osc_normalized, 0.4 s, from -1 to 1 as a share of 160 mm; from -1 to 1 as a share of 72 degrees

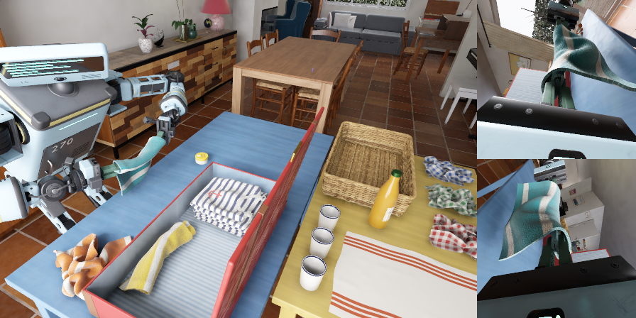R 459 -87 148, 38 92 -8, 13 3 99, 9. L 459 108 149, 38 -92 -7, -12 3 -99, 8. Base. Camera 1166 -675 740, -35 77 -54, 90 44 4

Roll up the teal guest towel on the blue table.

[-0.008, 0.005, -0.001, 0.022, 0.039, -0.046, 0.92, -0.004, -0.007, 0.002, -0.021, 0.041, 0.044, 0.90, 0.000, 0.000, 0.000]
